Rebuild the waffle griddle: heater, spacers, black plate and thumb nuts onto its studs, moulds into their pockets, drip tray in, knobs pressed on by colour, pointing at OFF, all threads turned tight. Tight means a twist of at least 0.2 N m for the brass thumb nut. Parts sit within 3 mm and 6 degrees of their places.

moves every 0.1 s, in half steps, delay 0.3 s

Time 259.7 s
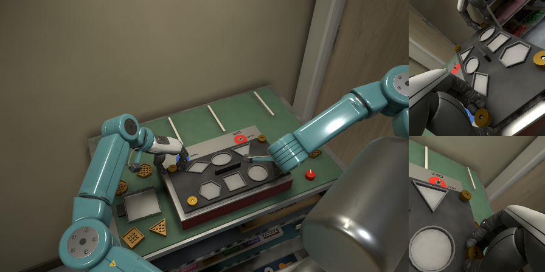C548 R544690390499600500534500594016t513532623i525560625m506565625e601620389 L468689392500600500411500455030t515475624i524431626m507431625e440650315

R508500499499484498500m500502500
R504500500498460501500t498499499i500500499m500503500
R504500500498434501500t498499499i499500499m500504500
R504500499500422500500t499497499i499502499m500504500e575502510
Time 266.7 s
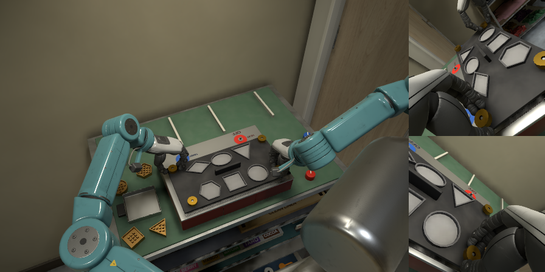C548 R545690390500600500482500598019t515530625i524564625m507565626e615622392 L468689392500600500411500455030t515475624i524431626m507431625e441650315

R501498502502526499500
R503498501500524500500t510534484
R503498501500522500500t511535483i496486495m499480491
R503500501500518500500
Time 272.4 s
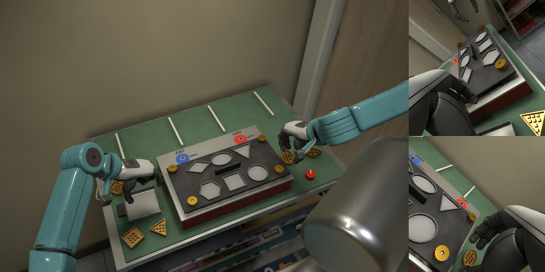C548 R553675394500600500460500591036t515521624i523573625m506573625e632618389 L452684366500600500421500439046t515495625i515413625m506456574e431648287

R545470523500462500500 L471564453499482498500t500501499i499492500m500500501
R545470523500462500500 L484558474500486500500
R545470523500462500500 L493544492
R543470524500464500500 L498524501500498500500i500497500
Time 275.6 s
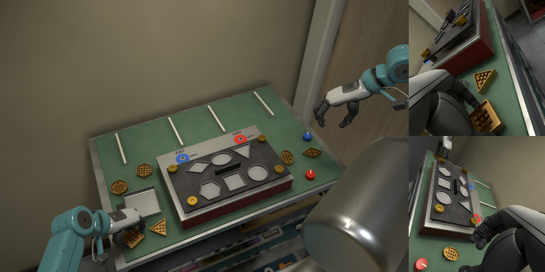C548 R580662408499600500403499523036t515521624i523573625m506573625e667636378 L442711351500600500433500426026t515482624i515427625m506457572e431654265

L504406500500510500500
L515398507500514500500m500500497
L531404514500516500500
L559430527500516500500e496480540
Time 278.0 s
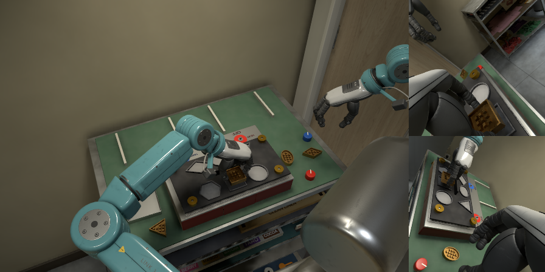C548 R580662408500600500403499523036t515521624i523573625m506573625e667635378 L513684382499600500408500461026t515482624i515426625m506455563e445645321

L499516498497504499500
L499520498
L500518500
L500510500
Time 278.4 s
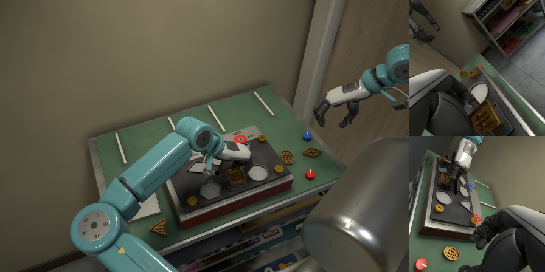C548 R580662408499600500403499523036t515521624i523573625m506573625e667635378 L513685382500600500408500462026t515482624i515426625m506455563e445646321

hold
hold
L500502500t500492499i501508499
L500504500t500497500i500503500
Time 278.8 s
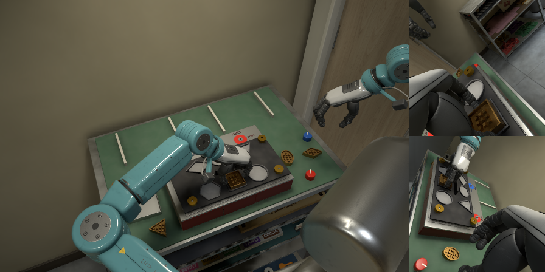C548 R580662408499600500403499523036t515521624i523573625m506573625e667635378 L513688382500600500407500462026t515482624i515426625m506455563e445648321

Lt500501500i500499500
L500498500t500501500i500499500
L499486498t500502500i500498500
L497474499t500502500i500498500
L486470492t500504500i500495500m500500502
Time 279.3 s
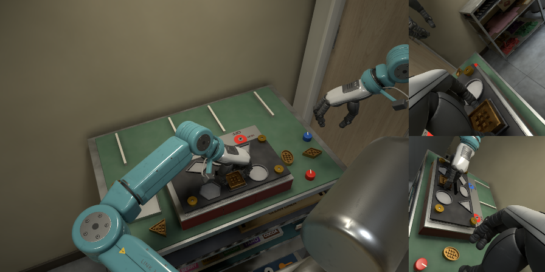C548 R580662408499600500403499523036t515521624i523573625m506573625e667635378 L513689382500600500407500462028t515483624i515425626m506455563e445648321

L473472487t500503500m500501506e488482479
L461472483m500502507
L454474479m500501507
L461478481m500500505
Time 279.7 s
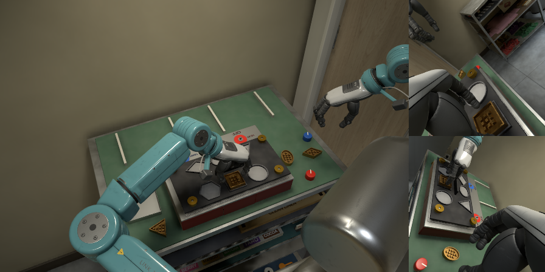C548 R580662408499600500403499523036t515521624i523573625m506573625e667635378 L511684381500600500407500462032t515486624i515422626m506456564e444646320

L472484487500500500500m500499504
L487492494
hold
L500500500500500500500
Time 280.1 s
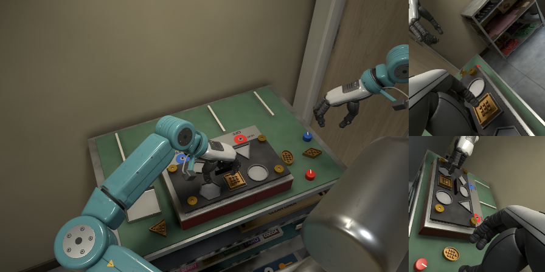C548 R580662408499600500403499523036t515521624i523573625m506573625e667635378 L503679377500600500407500462034t515487624i515420626m506457572e441644314

hold
L500500500i501500500
Lt500502501i501496501m499500505
Lt500510501i503488501m499495523
Lt500519500i505483500m498478542
Lt501522498i506479498m499446545
Li506485498m498447530
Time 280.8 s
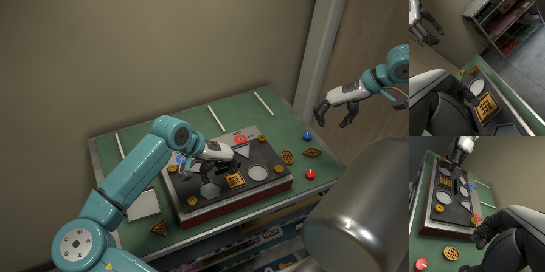C548 R580662408499600500403499523036t515521624i523573625m506573625e667635378 L502678377500600500407500462036t515488625i515417626m506457577e440644312

Lm503459510
Lm502480500
Lm502491499
Lt500501500i501500500
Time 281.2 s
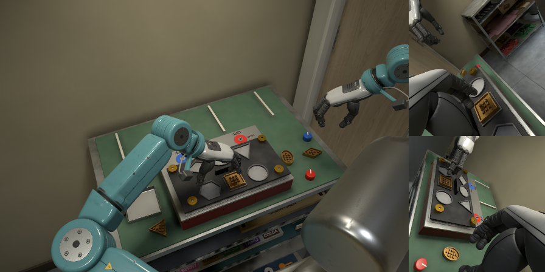C548 R580662408499600500403499523036t515521624i523573625m506573625e667635378 L502678377500600500407500462094t515510624i522395625m504407626e440644312

hold
hold
L500496500500492500500t500493501i500506501m500503500
L498490501500484500500t500488501i500512501m500508500
L497484499500476500500t500489501i500515501m500512500
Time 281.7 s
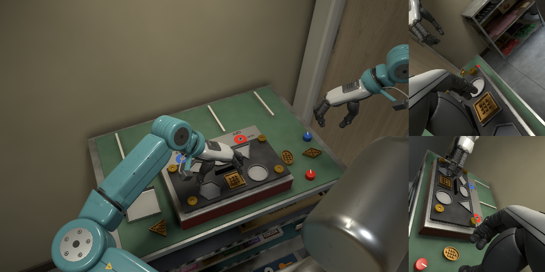C548 R580662408499600500403499523036t515521624i523573625m506573625e667635378 L502678377500600500407500462096t515512623i524394624m506394625e440644312

L495482498500468500500t500488500i500512500m500512500
L492486497500464500500t500487500i500512500m500512500
L490490495500462500500i500504500m500512500
L485494493500462500500i500505500m500505500e491480471
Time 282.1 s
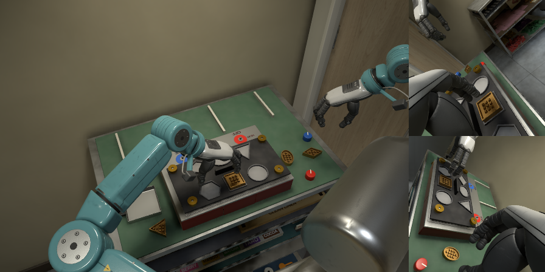C548 R580662408499600500403499523036t515521624i523573625m506573625e667635378 L501676377500600500412500453084t516502624i524406625m506401625e439643311

L482500492500462500500m500505500
L479506491500462500500t500498500i500502500m500501500
L479508489502462499500t500493500i500503500m500503500
L477508490500462500500t500499500i500501500m500501500
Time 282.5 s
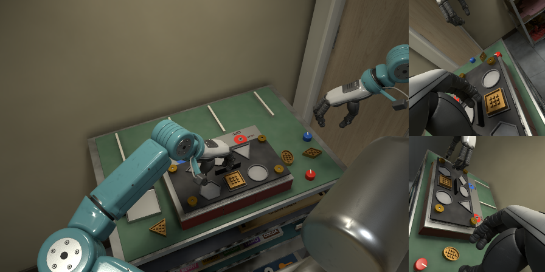C548 R580662408499600500403499523036t515521624i523573625m506573625e667635378 L499674376500600500428500431060t516490624i524415626m506415625e437640305

L475510490500462500500m500502500
L477510490500460500500
L476510488500460500500
L476508488500462500500
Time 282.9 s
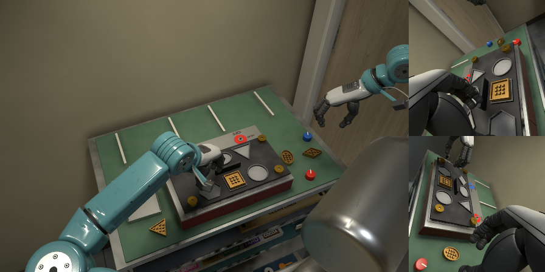C548 R580662408499600500403499523036t515521624i523573625m506573625e667635378 L495675373500600500450500413053t516486624i524418625m506417625e435638299

L475510490500462500500
L477510490500462500500
L477510490500462500500e498492488
L477508490500462500500
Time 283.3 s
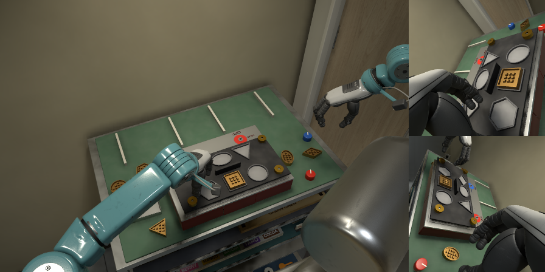C548 R580662408499600500403499523036t515521624i523573625m506573625e667635378 L489677371500600500476500403055t515488624i524418625m506418625e434639295

L477508490500462500500
L475510490500460500500
L474510488498462501500
L474510488498462501500
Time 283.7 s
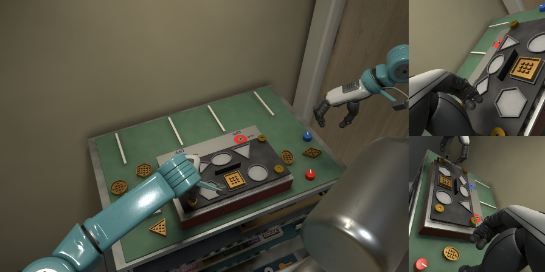C548 R580662408499600500403499523036t515521624i523573625m506573625e667635378 L484679369500600501504501400055t515488624i524418625m506418625e433638292

L473512487500462500500
L472512487500462500500
L470512488500462500500
L472512487500462500500
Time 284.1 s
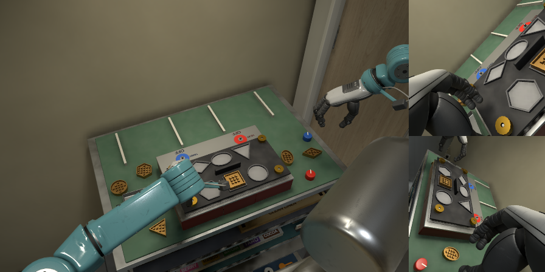C548 R580662408499600500403499523036t515521624i523573625m506573625e667635378 L479681366500600500532500405055t515488624i524418625m506418625e433638292

L472512487500462500500e501496504
L472512487498462501500
L472512487498462501500
L472512487500462500500
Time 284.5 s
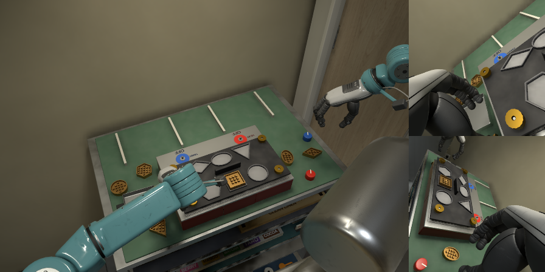C548 R580662408499600500403499523036t515521624i523573625m506573625e667635378 L473684364500600500557500418055t515488624i524418625m506418625e433639292

L470512488500460500500
L472510489500460500500
L477510490500462500500
L484514491498462501500
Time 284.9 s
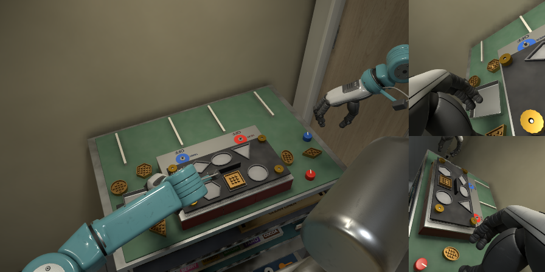C548 R580662408499600500403499523036t515521624i523573625m506573625e667635378 L467686361500600500578500437055t515488624i524418625m506418625e434639294

L487518494498462501500e509486524
L490522495500462500500e510476522
L492524495501462502500e514470525
L492530497500462500500e518474531
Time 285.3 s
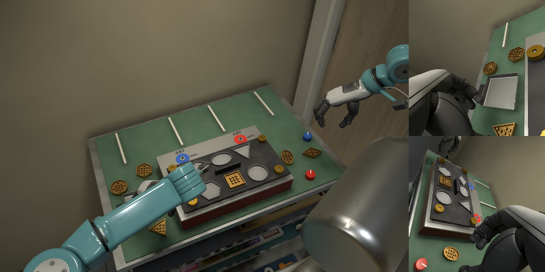C548 R580662408499600500403499523036t515521624i523573625m506573625e667635378 L462689359501600500592500462055t515488624i524418625m506418625e434640297

L494534500500462500500e517486534
L497536499500464500500e512500532
L499538498500466500500e511502530
L500536500500478500500e511496524
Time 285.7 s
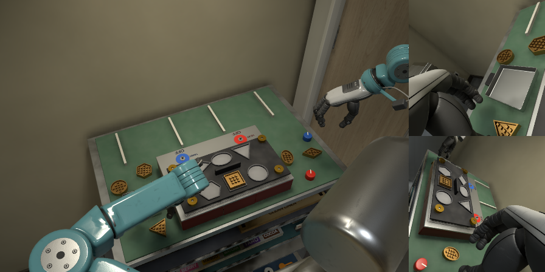C548 R580662408500600500403499523036t515521624i523573625m506573625e667635378 L460693358500600500599500486055t515488624i524418625m506418625e437634302

L500530500500488500500
L500518500
hold
hold
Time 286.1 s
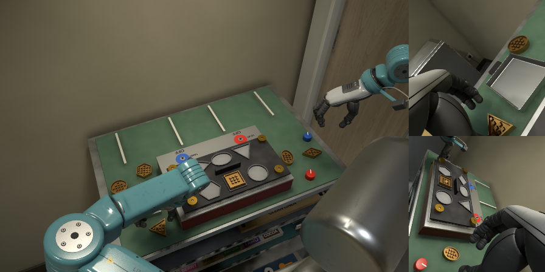C548 R580662408500600500403499523036t515521624i523573625m506573625e667635378 L459702358500600500599500512055t515488624i524418625m506418625e440634308

L500500500
L500502500t500497500i500503500m500503500
L499514498t500495500i500505500m500505500
L499528498500502500500i500505500
L499532498t500496500i500505500m500505500
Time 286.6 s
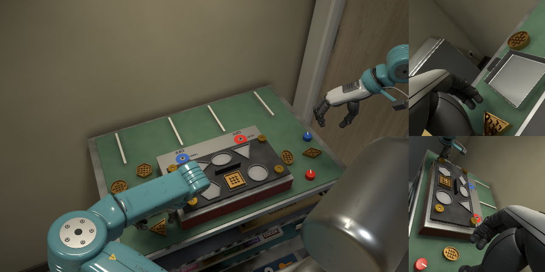C548 R580662408499600500403499523036t515521624i523573625m506573625e667635378 L459704358500600500599500514055t515488624i524418625m506418625e440634309

L500526500t499496500i500505500m500505500
L500516500i500505500m500505500
L500508500t500496500i500505500m500505500
Lt500496500i500505500m500505500
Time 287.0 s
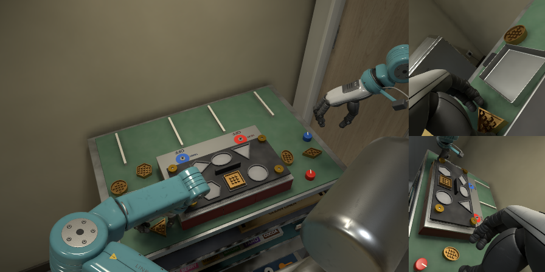C548 R580662408499600500403499523036t515521624i523573625m506573625e667635378 L459710357500600500599500513044t516483624i524424626m506423625e440637310

Lt500496500i500505500m501505500
Lt500501500i500503500m501505500
Li500500499m500506500
Lt500498499i500502499m500501499
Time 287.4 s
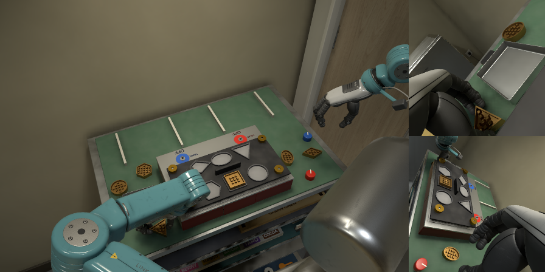C548 R580662408499600500403499523036t515521624i523573625m506573625e667635378 L459711357500600500599500513035t515480624i524430626m506429626e440638310

Lt501492499i499503500m500501499
Lt501487498i499505499m500502498
hold
Lt500492499m500504499
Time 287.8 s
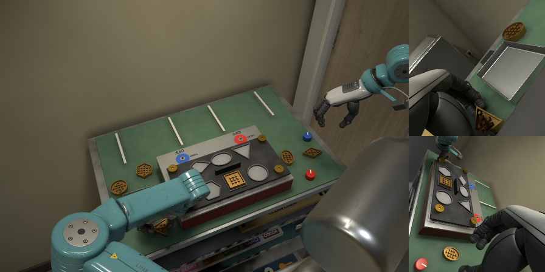C548 R580662408499600500403499523036t515521624i523573625m506573625e667635378 L459711357500600500599500513035t515481624i524431625m506432626e440638310

hold
hold
L500482500
L500458500
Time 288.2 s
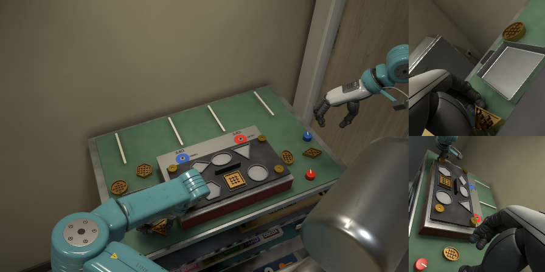C548 R580662408499600500403499523036t515521624i523573625m506573625e667635378 L459711357500600500599500513032t515478624i524431625m506431625e440638310

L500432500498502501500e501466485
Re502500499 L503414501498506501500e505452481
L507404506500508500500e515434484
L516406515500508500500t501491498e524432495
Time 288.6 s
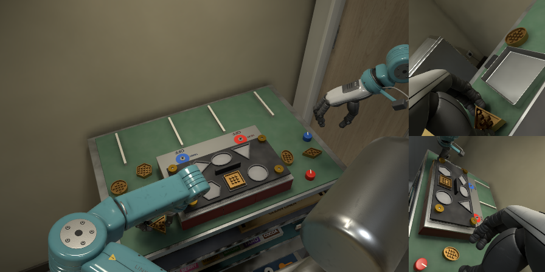C548 R580662408499600500403499523036t515521624i523573625m506573625e667635378 L459706357500600500599500513032t515479624i524432625m506431625e440636309

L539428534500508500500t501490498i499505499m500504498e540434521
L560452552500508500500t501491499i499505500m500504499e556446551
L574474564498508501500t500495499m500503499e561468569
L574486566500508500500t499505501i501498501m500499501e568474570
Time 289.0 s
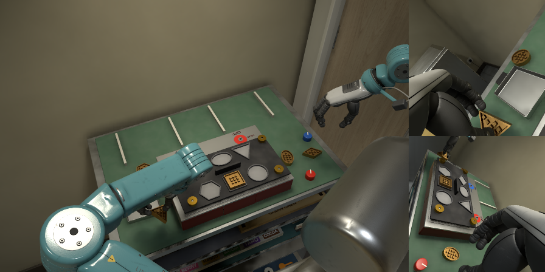C548 R580662408499600500403499523036t515521624i523573625m506573625e667635378 L462686360500600500600500508024t516473623i523435624m506434625e442624306

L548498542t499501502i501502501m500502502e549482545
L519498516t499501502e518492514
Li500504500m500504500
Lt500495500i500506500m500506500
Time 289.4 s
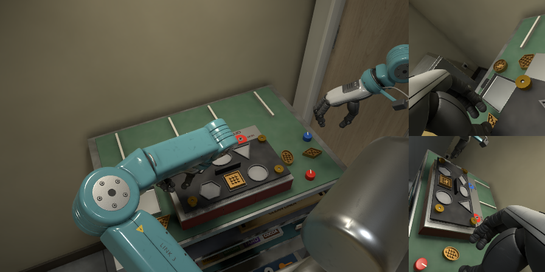C548 R580662408500600500403499523036t515521624i523573625m506573625e667635378 L476681372500600499600500502018t516470623i523437625m506436624e455616319

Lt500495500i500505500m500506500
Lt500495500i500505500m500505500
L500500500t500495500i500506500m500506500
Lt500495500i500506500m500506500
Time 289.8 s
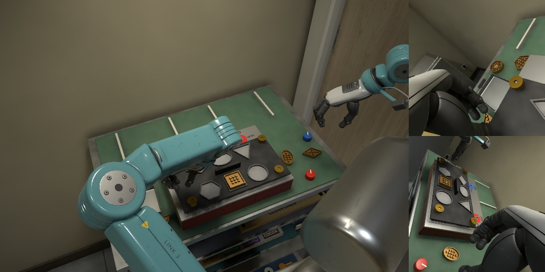C548 R580662408500600500403499523036t515521624i523573625m506573625e667635378 L477681373500600500600500502012t515467624i524441626m506441626e457615321

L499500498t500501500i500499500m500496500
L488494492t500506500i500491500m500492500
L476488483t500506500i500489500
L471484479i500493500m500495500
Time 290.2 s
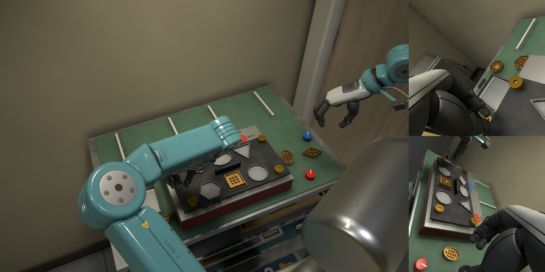C548 R580662408499600500403499523036t515521624i523573625m506573625e667635378 L477681373500600500600500502000t515462625i524448626m506448626e457615321

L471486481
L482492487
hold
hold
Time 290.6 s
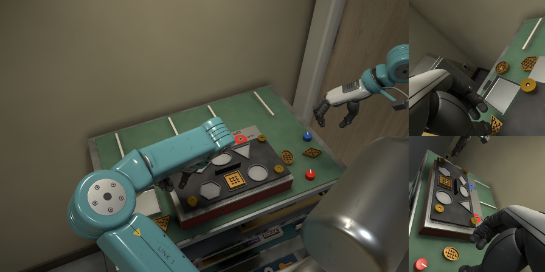C548 R580662408499600500403499523036t515521624i523573625m506573625e667635378 L473679370500600500600500502014t515467625i524438626m506439626e454614317

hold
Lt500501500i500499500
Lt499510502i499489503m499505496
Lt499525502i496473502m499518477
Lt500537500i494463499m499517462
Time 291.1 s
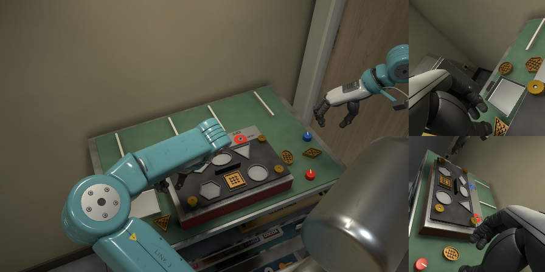C548 R580662408499600500403499523036t515521624i523573625m506573625e667635378 L471678369500600500600500502014t515467624i524438626m506438626e452614314

Lt501536497i495467496m501510459
Li495480495m501503473
Li496492497
Lm500501494
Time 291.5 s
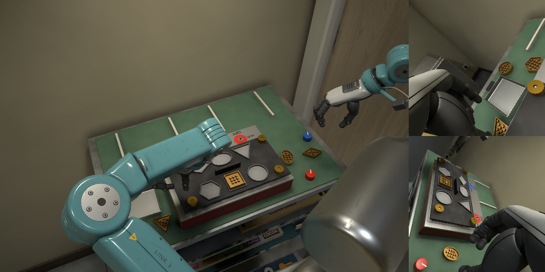C548 R580662408499600500403499523036t515521624i523573625m506573625e667635378 L471678369500600500600500502048t515495627i520408627m505456596e452614314

hold
Lm500499497
hold
hold
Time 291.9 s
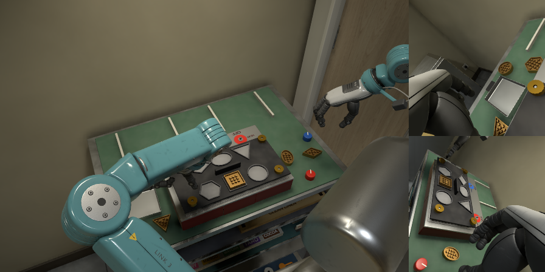C548 R580662408499600500403499523036t515521624i523573625m506573625e667635378 L471678369500600500600500502071t515512623i515395624m506457576e452614314

L497502499500506500500t500491501i500511502
L497508497500516500500t500489501i500517502
L496514495500526500500t499487501i500517501
L495518493500532500500t499488500i500513500
L493520494500536500500t500488500i500505500
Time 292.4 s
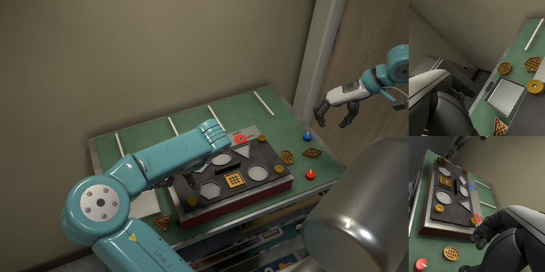C548 R580662408499600500403499523036t515521624i523573625m506573625e667635378 L471678369500600500600500499065t516508624i515400625m506456574e452614314

L493520494500538500500t500497500i500503500e475512469
L493520492500540500500t500494500i500508500m500500498e476512464
L493520492500540500500t499500500i500501500m501500500e476516464
L493522494500538500500t500495500i500503500m500500499
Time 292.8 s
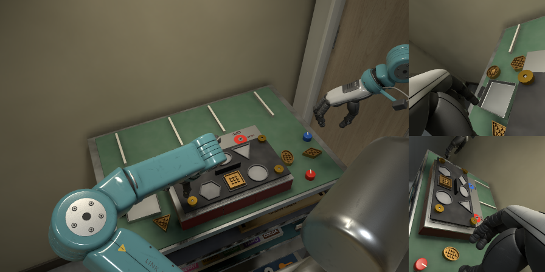C548 R580662408499600500403499523036t515521624i523573625m506573625e667635378 L470682367500600500597500475042t515493624i515415625m506456574e448617309

L495520493502538499500t500498500i500497500m500500501
L495520491502538499500
L493522492500538500500
L493522492500538500500
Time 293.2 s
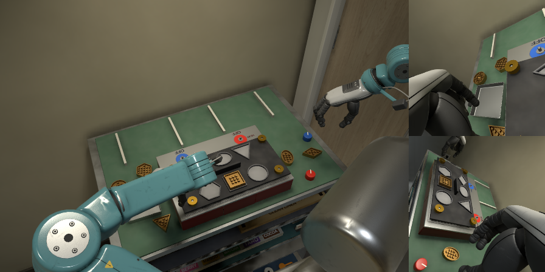C548 R580662408499600500403499523036t515521624i523573625m506573625e667635378 L468687366500600500586500449038t515490624i515419625m506456573e442620302

L493520494500540500500
L493520494500540500500
L493522492500538500500
L493522492500538500500
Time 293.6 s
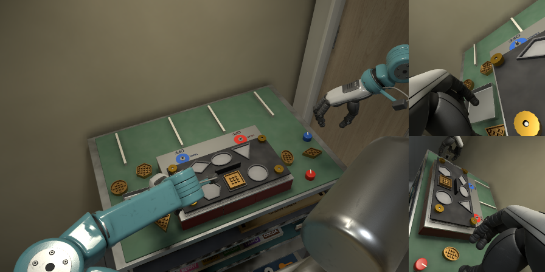C548 R580662408499600500403499523036t515521624i523573625m506573625e667635378 L467691364500600500568500427038t515489624i515417625m506456574e437626293

L493520494500538500500
L493520494500538500500
L493520492500538500500
L493520494500538500500e490538463
